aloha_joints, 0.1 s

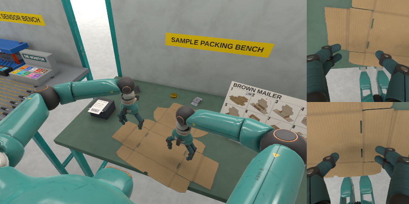R joints 92 51 -90 99 -90 71 -11, 461 -134 76, -1 0 -100, -20 -98 1, 77, tips 0 -50 146, 12 44 147, -12 44 147. L joints 83 46 -66 90 -97 90 -37, 503 124 128, 0 0 -100, -13 -99 0, 73, tips 0 47 146, 12 -43 147, -12 -43 147. Torso joints 473. Base. Camera 14 -173 752, 71 26 -65, 34 -94 -1
[1.451, 0.797, -1.148, 1.570, -1.695, 1.579, -0.649, 0.58, 0.000, 0.047, 0.146, 0.012, -0.043, 0.147, -0.012, -0.043, 0.147, 1.610, 0.891, -1.569, 1.730, -1.579, 1.247, -0.198, 0.61, 0.000, -0.050, 0.146, 0.012, 0.044, 0.147, -0.012, 0.044, 0.147, 0.473, 0.000, 0.000, 0.000]

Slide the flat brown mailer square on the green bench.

[1.431, 0.729, -1.180, 1.531, -1.737, 1.541, -0.653, 0.61, 0.000, 0.047, 0.146, 0.012, -0.046, 0.147, -0.012, -0.046, 0.147, 1.598, 0.882, -1.574, 1.723, -1.592, 1.236, -0.196, 0.60, 0.000, -0.047, 0.145, 0.012, 0.046, 0.146, -0.012, 0.046, 0.146, 0.473, 0.000, 0.000, 0.000]
